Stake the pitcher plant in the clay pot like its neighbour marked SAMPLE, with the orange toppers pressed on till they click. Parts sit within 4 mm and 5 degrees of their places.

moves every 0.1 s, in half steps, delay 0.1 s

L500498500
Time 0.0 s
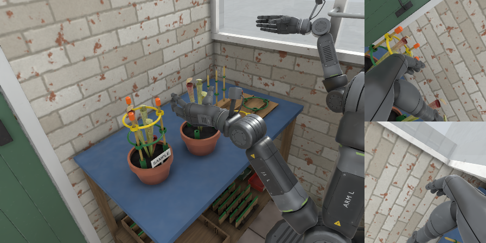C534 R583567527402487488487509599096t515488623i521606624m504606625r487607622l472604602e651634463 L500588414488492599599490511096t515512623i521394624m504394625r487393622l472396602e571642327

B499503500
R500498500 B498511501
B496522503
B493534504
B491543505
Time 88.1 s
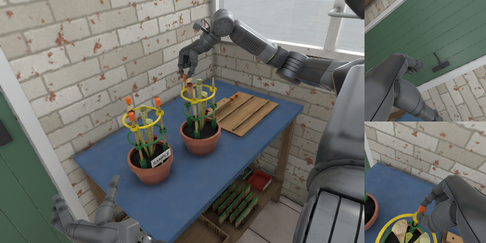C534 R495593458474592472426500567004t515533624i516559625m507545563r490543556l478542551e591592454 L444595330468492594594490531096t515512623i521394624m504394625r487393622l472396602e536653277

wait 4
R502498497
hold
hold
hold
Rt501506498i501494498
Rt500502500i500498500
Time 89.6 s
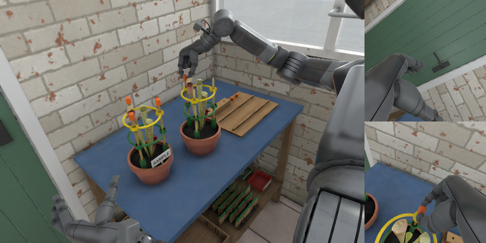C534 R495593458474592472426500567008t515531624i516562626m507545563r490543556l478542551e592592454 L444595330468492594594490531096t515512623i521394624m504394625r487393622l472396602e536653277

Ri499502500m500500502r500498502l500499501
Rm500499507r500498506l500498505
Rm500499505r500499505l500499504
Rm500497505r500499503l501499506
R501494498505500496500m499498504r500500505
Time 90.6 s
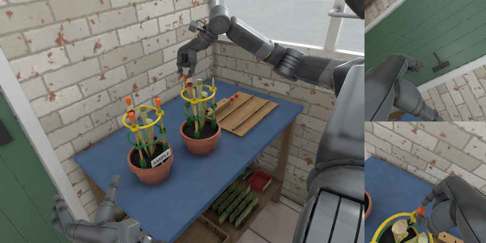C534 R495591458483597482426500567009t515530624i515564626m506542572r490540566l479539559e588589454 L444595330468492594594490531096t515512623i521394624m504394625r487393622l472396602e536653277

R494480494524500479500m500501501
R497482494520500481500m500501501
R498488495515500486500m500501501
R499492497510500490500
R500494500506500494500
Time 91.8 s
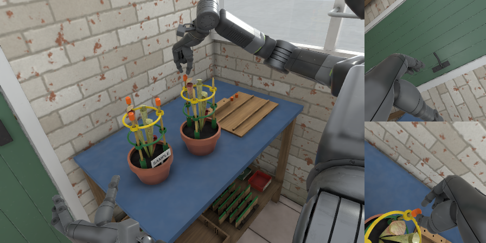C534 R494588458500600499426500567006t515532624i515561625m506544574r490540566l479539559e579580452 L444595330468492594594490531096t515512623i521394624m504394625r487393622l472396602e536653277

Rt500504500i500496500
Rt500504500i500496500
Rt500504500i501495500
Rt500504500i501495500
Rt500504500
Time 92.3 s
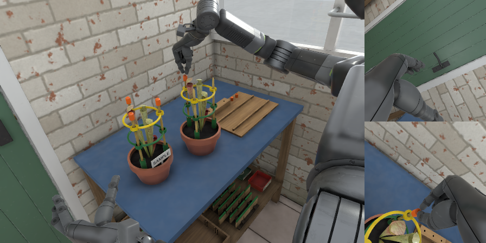C534 R494588458500600499426501567000t515538624i516554626m506544574r490540566l479539559e579580452 L444595330468492594594490531096t515512623i521394624m504394625r487393622l472396602e536653277

R501500498502498501500t500504500
R504504498t500501499i500497499
R504508498t501506498i501493498m500500499r500500499l500500499
R503512499t501505498i501494498m500500497r500500497l500500498
R502514501l501500497
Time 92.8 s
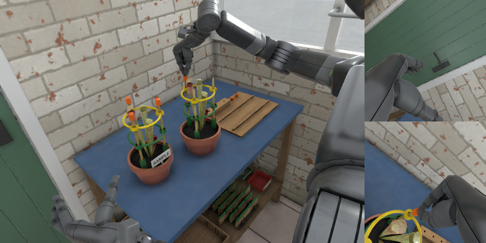C534 R494589458500600500425500567000t515540624i517551625m506544573r490540566l478539559e579581452 L444595330468492594594490531096t515512623i521394624m504394625r487393622l472396602e536653277

R502518501t500505499m500500497r500500497
R502524501t500508498i501492497m500500497l500501498
R503530502r499501498
R503532502m500500498r499501498l500501498
hold
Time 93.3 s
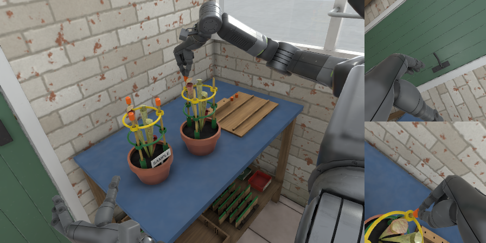C534 R495590458498600501426498567000t514540624i517551625m506544569r490541562l478540555e581583452 L445594330468492594594490531096t515512623i521394624m504394625r487393622l472396602e536653277

R501528503t501507498m500500499
R499520502r500500499
R499512502
R498500499
R498492499
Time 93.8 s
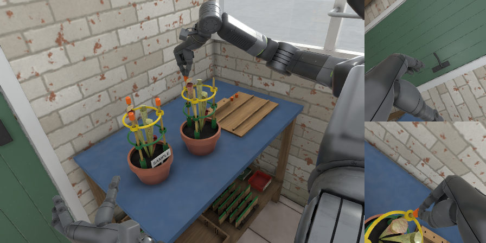C534 R495590458499600501426499567000t515540624i517551626m506544568r490541560l479541554e580583452 L444595330468492594594490531096t515512623i521394624m504394625r487393622l472396602e536653277

R498484499
R500484500t501508497m500500499e499484502
R501488498t502509497i502491497r500501499l500500499
Rt502510496i502489496m500501498r500501498
Rt502511496i502488495m500501498r500501498l500501498
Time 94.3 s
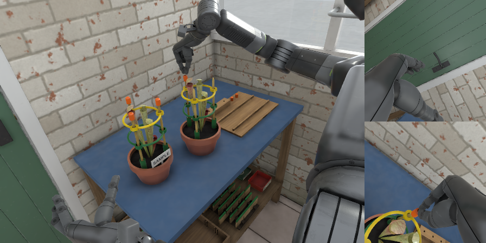C534 R494588458500600500425500567000t515541624i517551625m506544567r490541559l478541554e580580452 L444595330468492594594490531096t515512623i521394624m504394625r487393622l472396602e536653277

Rm500500497r500501498
Rm500500498r500501498l500501498
R498500503500502500500m500501498
R496504507500504500500t501504499i501496499r500501498
R496506507t501503499i501497499m500500501r500500501l501499501
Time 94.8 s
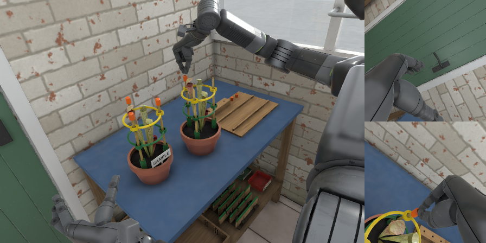C534 R494588458500600500426500567000t515540624i517550625m506545563r490543557l478542551e580580452 L444595330468492594594490531096t515512623i521394624m504394625r487393622l472396602e536653277

R499508502m500499503r500499502l501499502
R500508500m500499504r500499503l501499503
R503508499t500504499i499500500m500499504r500499503l500499503
R503506499t500504499i500501500m500499504r500499504l500499503
R503508499
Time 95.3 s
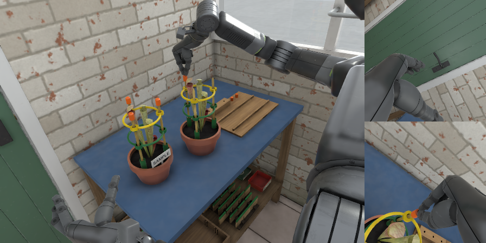C534 R494589459500600500427500568000t514539624i517550625m506544568r490542560l478540554e580581452 L444595330468492594594490531096t515512623i521394624m504394625r487393622l472396602e536653277

R500512500t501509497i501493497
R500514500t501508498i501494498m500501499r500500499l501500499
R500516500m500501498
R500518500t502508498i501494498r500501498
R499510502t501507498i500495498
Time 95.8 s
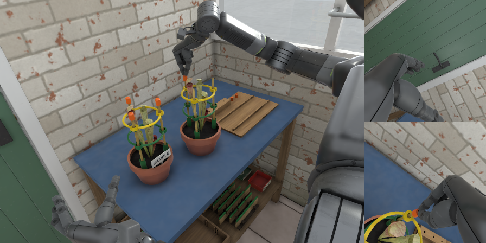C534 R494590459499600501427499568000t514540624i518550625m506544568r490541561l479540555e580581452 L444594330468492594594490531096t515512623i521394624m504394625r487393622l472396602e536653277

R499500502t502507498
R498492499m500499501r500499501
R498484499t502507499i501496499l500500501
R501484498t502507498m500500502r500499502
Rt501506499i500499500m500500502l500500502
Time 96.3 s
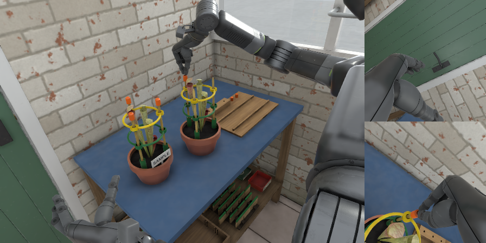C534 R494588459500600500427500568000t514539625i517549625m506543569r490541561l479540555e579580452 L444595330468492594594490531096t515512623i521394624m504394625r487393622l472396602e536653277

Rt502509497i501493497
Rt502512496i501490496m500500499r500501499l500500499
Rt501506499i500496499m500500497r500501498l500501498
Rt501503500i500502501m500500499r499500500l501500500
Rm500500503r500499502l501499502
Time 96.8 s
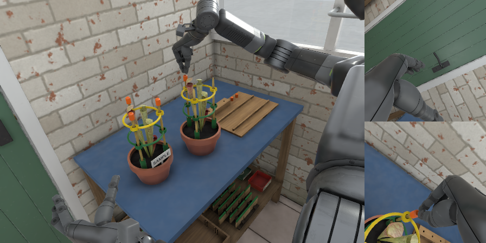C534 R494587459500600500427500568000t514539625i517549625m506544568r490541561l478540555e579580452 L444595330468492594594490531096t515512623i521394624m504394625r487393622l472396602e536653277

Rt501504499i500499500m500500504r500499504l500499503
Rt501506498i500495499r500500502
hold
Rm500500499r500500499l500500499
Rt502504498i501497499
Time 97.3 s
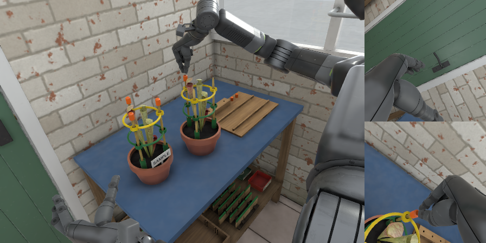C534 R494587459500600500427500568000t514540625i517551625m506544572r490540564l478539557e579580452 L444595330468492594594490531096t515512623i521394624m504394625r487393622l472396602e536653277

Rt502504499i501498500
Rt501503499i501500500m500500501l501500501
Rt501505498i500498499r500500501
Rt501506498i500495498m500500499r500500499l501500500
Rt501503499i500497499m500500499r499500500
Rt501495500i500505501m500500501r500500501l500500501
Rt501488500i499513500m500500503r500500502
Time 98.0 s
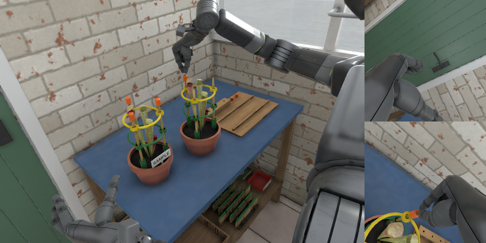C534 R494587459500600500427500568000t514541624i517552626m506544571r490540563l479539557e579580452 L444595330468492594594490531096t515512623i521394624m504394625r487393622l472396602e536653277

Rt501487500i499514500r500500502l500500502
Ri498511500r500500502
Ri499505500r500500501
hold
hold
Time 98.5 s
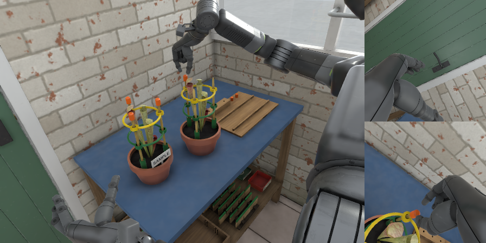C534 R494587459500600500427500568013t515527624i515566626m507544574r490540566l479539560e579580452 L444595330468492594594490531096t515512623i521394624m504394625r487393622l472396602e536653277

R501498498498500503500
R503498499494500506500
R504498500489500512500t500501500
R506498501484500516500
R506500501480500519500
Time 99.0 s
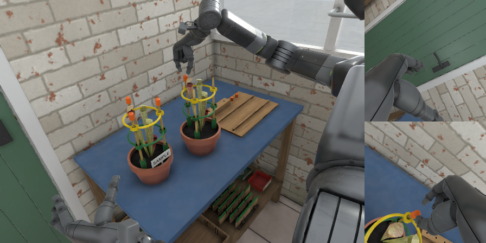C534 R494587459495600495427499568013t515527624i515567626m507544574r490540566l479539560e580581453 L444595330468492594594490531096t515512623i521394624m504394625r487393622l472396602e536653277

R506502501475500523500
R508502502475500523500
R507502499476500521500
R507502499481498517500
R504504498485498514500
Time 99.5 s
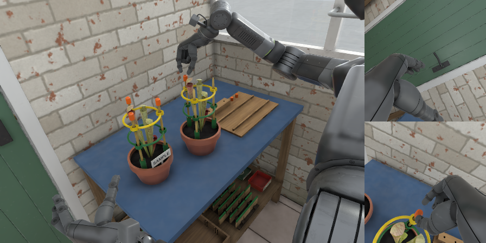C534 R495588459478595476427500568013t515528624i515567626m507544574r490540566l479539560e588587454 L444595330468492594594490531096t515512623i521394624m504394625r487393622l472396602e536653277

R503508499492500509500
R501516498
R500520500
R500522500
R501514498
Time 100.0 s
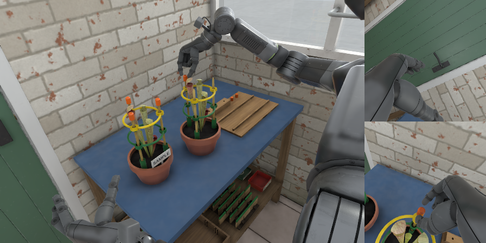C534 R495592459473592472427499568013t515528624i515567626m507544574r490540566l479539560e592592454 L444595330468492594594490531096t515512623i521394624m504394625r487393622l472396602e536653277

R499508497
hold
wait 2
Rt500503500i500497500
Rt500505500i500495500
Ri500495500
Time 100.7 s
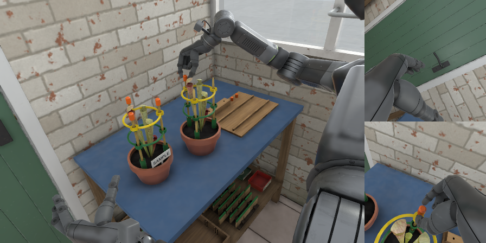C534 R495593459473592472427499568012t515528624i515566626m507544574r490540566l479539560e592593453 L444595330468492594594490531096t515512623i521394624m504394625r487393622l472396602e536653277

Rt500504500i500495500
Rt500504500i501495500
Rt500499500
Rt500503499i501495498
R501498498t501508497i501492497m500500497r500500497l500500497
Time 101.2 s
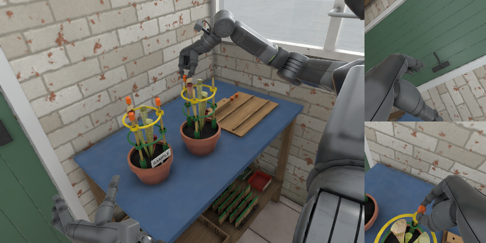C534 R495593459473592472427499568005t515532625i516560626m506544574r490540566l479539560e592593453 L444595330468492594594490531096t515512623i521394624m504394625r487393622l472396602e536653277

Rt501510497l501500497
R501496498t501510497i501492497m500500497r500500497
Rm500500497r500500497l501501497
R500492500m500500497
R500492500i501492498m500500497r500500497l500500498
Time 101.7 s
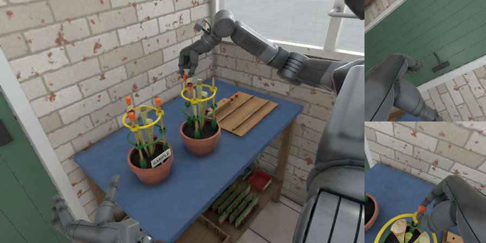C534 R495593459473592472427499568003t515533624i516559625m507544570r490540562l479539556e592593454 L444595330468492594594490531096t515512623i521394624m504394625r487393622l472396602e536653277

Rm500500497r500500497l500500498
hold
Rt501508498m500500497r500501497l500501498
hold
Rm500500497
Rm500501498r499501499l500501499
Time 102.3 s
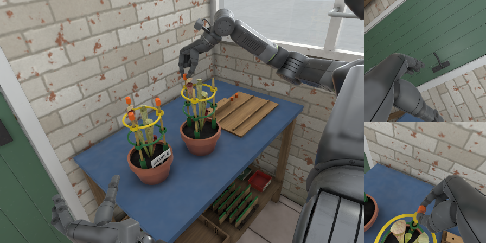C534 R495592459473592472427499568004t515533624i516559626m507544565r490541557l479541552e592592454 L444595330468492594594490531096t515512623i521394624m504394625r487393622l472396602e536653277

R502500497498500499500
R500504496
R500506496r500502499
hold
hold
hold
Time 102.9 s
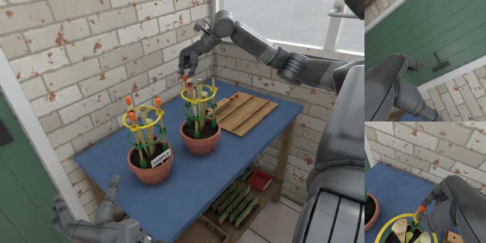C534 R495594458473592471426500568004t515533624i516559626m507545563r490543556l478541551e592593453 L444595330468492594594490531096t515512623i521394624m504394625r487393622l472396602e536653277

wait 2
Rt501507498i501493498
Rt500503499i500497499
Rt500499500i500501500
Rt500499500
Rt500498500i500502500
Rt500498500i499502500
Rt500496500i499504500
Rt500497500i499505500m500500502r500499502l500499501
Rm500501504r500496503l500499504
Ri500502500m500499504r500499505l500499503
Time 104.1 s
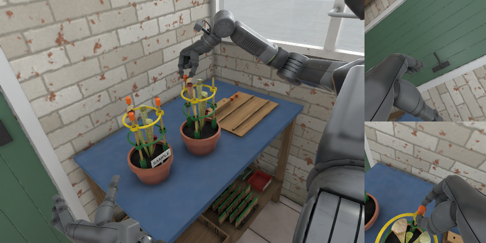C534 R495593458473592471427500568012t515528624i515564626m507545563r490543556l478541551e592593453 L444595330468492594594490531096t515512623i521394624m504394625r487393622l472396602e536653277

Rm499498507r500499503l501499506
Rm499499506r500501505l501499504
R500496500m500501504l501499504
R500484500m500500502
R501468498m500500502r500500502
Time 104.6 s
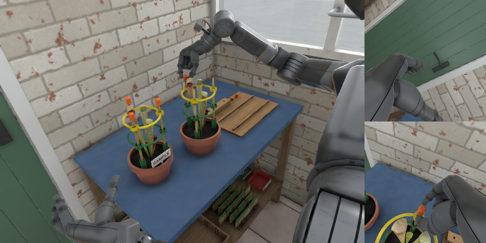C534 R495593458473592471427500568013t515528624i515567626m506544572r490541563l479539558e592593453 L444595330468492594594490531096t515512623i521394624m504394625r487393622l472396602e536653277

R509448505500502500500
R520436514501508498500
R545448535503518495500m500500501r500499501
R569474553508528491500e546472512
R585496569509534489500
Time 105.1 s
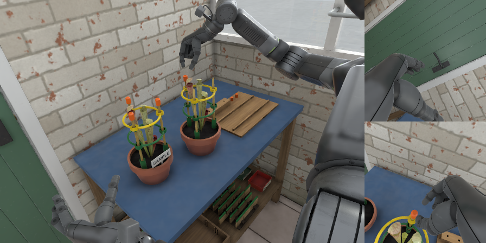C534 R499583462473592473430501572013t515528624i515567626m506544574r490541565l479539559e591587455 L444595330468492594594490531096t515512623i521394624m504394625r487393622l472396602e536653277

R588506573508536491500
R587516574505536491500
R580526573504534493500
R573540574505530496500
R567552573503528499500
